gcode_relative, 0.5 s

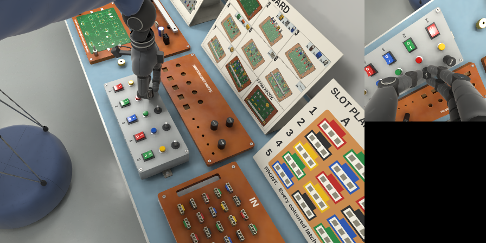R 619 -505 76, 0 0 -100, 66 75 0, 7, tips 0 -16 176, 15 14 177, -15 13 178. Base. Camera 393 -1055 779, 30 48 -83, 85 -52 1

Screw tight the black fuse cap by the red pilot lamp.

G91 G1 X-1.1 Y2.2 Z-0.1 A0.2 B0.3 C-50.6 S0.0
